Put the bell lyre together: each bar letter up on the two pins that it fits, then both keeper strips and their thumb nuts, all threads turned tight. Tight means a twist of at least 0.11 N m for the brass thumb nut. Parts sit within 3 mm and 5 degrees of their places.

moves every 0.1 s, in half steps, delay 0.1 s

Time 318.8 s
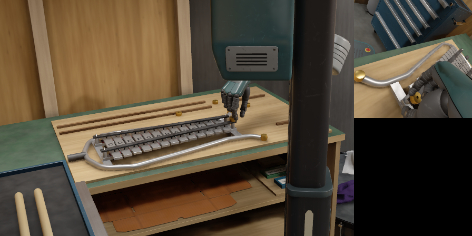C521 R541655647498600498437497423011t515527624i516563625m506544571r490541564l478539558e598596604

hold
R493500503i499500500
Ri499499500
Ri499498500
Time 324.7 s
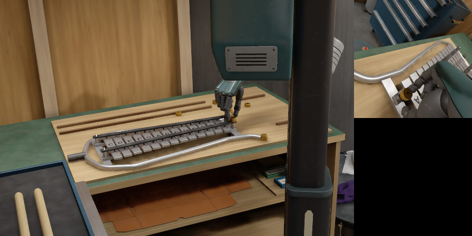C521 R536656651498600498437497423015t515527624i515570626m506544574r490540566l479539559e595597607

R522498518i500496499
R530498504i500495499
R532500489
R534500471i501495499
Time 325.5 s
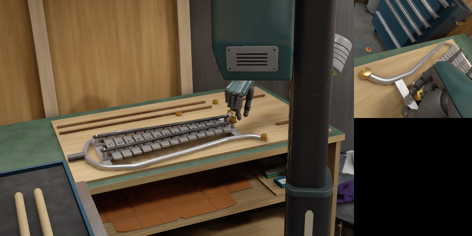C521 R544656647498600498437497423012t515527624i515565625m506544574r490540566l479539559e599596602

R458502496
R464502506
R478502505
hold
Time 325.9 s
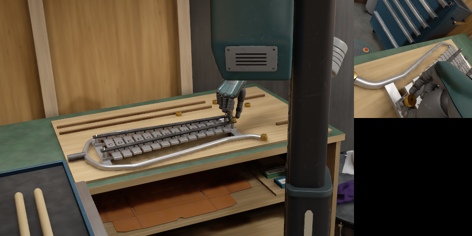C521 R537656647498600498437497423013t515527624i515566626m506544574r490540566l479539559e597597604

hold
hold
hold
R498500499500494500500
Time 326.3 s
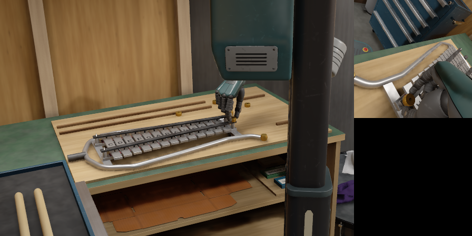C521 R537656647498600498437497423013t515527624i515566626m506544574r490540566l479539559e596597605

R497500498501464498500
R497498498501432498500
R497498498501412498500
R497500498498408499500
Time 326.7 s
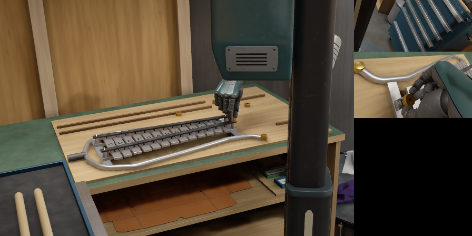C521 R537656647499600498463498407013t515527624i515566626m506544574r490540566l479539559e595595611

R498500496498408499500
R498498496500410500500
R499498497501410498500
R498498499501410498500e470442568
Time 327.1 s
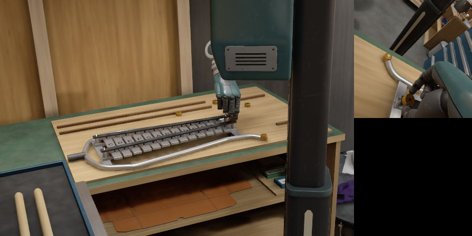C521 R537656647500600498526498403013t515527624i515566626m506544574r490540566l479539559e589589625

R498498499501408498500e466432571
R499498497500414500500
R499498495498444499500
hold
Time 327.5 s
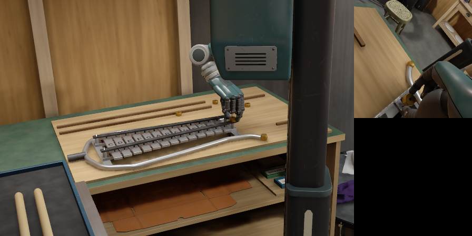C521 R537656647502600498578497438013t515527624i515566626m506544574r490540566l479539559e583576638

R499500497500498500500
R500500500
hold
Rt500505500i500495500
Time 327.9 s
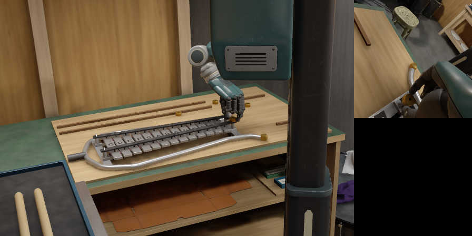C521 R537656647502600498579497439013t515527624i515566626m506544574r490540566l479539559e583576638

hold
R500500500i500494500
Rt500504499i501494498
Rt501514496i502485495m500500498r500501498l500500498
Rt502523492i504476490m500500497r500500497
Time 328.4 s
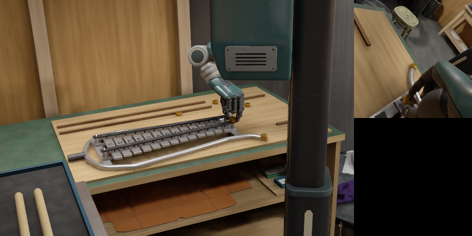C521 R537656647502600498579497439009t515530625i515563626m506544574r490540566l479539559e583576638

Rt503525490i505475489m500500497l501500497
Ri505474489m500500497r500500497
Rm500500497r500500497l501501498
Rm500500497r500500497l500500498
